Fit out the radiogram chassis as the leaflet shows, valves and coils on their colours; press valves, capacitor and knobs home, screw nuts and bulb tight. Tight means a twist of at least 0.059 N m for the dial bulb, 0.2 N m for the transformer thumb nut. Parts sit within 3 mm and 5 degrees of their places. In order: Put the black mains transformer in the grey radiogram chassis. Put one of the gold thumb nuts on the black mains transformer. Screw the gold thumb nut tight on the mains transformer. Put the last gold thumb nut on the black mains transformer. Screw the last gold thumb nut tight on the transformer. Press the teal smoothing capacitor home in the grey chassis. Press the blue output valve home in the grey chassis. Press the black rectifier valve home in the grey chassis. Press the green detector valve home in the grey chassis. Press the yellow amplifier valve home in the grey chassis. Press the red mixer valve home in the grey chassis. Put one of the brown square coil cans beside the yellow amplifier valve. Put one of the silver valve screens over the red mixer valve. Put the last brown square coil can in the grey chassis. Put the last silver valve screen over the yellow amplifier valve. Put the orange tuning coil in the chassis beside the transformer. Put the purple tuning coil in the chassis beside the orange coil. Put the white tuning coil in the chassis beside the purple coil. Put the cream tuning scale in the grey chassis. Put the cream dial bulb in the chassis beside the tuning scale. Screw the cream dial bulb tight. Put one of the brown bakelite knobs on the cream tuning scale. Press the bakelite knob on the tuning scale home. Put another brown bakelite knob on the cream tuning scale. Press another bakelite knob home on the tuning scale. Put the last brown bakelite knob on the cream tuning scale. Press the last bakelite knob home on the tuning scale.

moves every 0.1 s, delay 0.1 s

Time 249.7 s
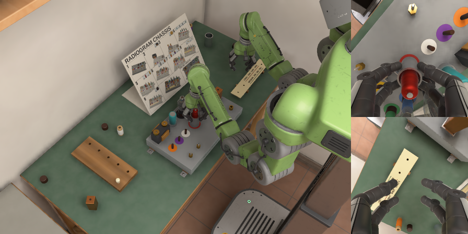C554 R577795540500600500400500504042t518471646i518529647m482529646r482471647e617756478 L523803473500600500401500486026t519521646i518478646m482479646r482521646e557758406

L500492499i500491501m500491501r500510501
L499472498t500504501i500496501m500495501r500505501
L496454495500499500500
L487449488500495501500
L478458480500491502500
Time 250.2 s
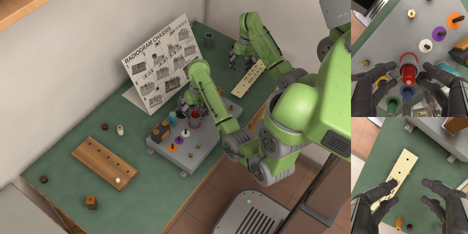C554 R577796540500600500400500504042t518471646i518529647m482529646r482471647e617756478 L521791472500600500401500485046t519531647i518469647m482469647r482531647e556751407

L468473471500488502500
L461489465500485502500
L457500462500484502500
L457506461500483503500
L457508461500483503500
